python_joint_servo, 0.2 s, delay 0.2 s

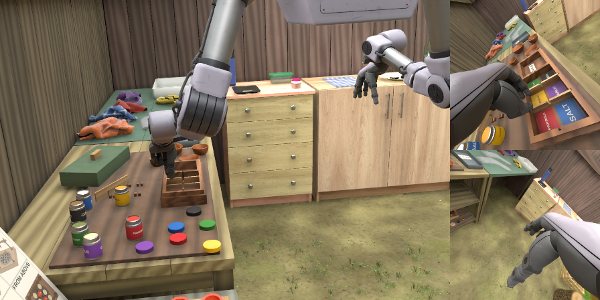R joints -9 16 120 12 -74 9, 430 -330 245, 0 0 -100, 100 0 0, 96, tips 15 -12 123, 26 105 124, 5 106 125, -16 106 122, -40 102 103. L joints -22 22 100 23 -36 -1, 364 379 94, 7 -2 -100, -99 7 -7, 14, tips 15 -32 124, 22 -61 126, 5 -61 125, -11 -40 65, -27 -38 58. Torso joints 661. Base. Camera -982 544 600, 92 -23 -31, -26 -96 -5
right.servo_j([-0.150, 0.284, 2.103, 0.202, -1.291, 0.150])
right.gripper.move(0.096)
right.move_thumb(0.015, -0.012, 0.123)
right.move_index(0.026, 0.105, 0.124)
right.move_middle(0.005, 0.106, 0.125)
right.move_ring(-0.016, 0.106, 0.122)
right.move_little(-0.040, 0.102, 0.103)
left.servo_j([-0.388, 0.391, 1.752, 0.400, -0.632, -0.016])
left.gripper.move(0.014)
left.move_thumb(0.015, -0.032, 0.124)
left.move_index(0.022, -0.061, 0.126)
left.move_middle(0.005, -0.061, 0.125)
left.move_ring(-0.011, -0.040, 0.065)
left.move_little(-0.027, -0.038, 0.058)
torso.move(0.661)
base.move(0.000, 0.000, 0.000)

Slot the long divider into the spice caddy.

right.servo_j([-0.149, 0.283, 2.103, 0.200, -1.291, 0.150])
left.servo_j([-0.269, 0.409, 1.612, 0.183, -0.666, 0.359])
left.gripper.move(0.015)
left.move_index(0.022, -0.062, 0.126)
left.move_ring(-0.011, -0.040, 0.066)
left.move_little(-0.027, -0.037, 0.060)
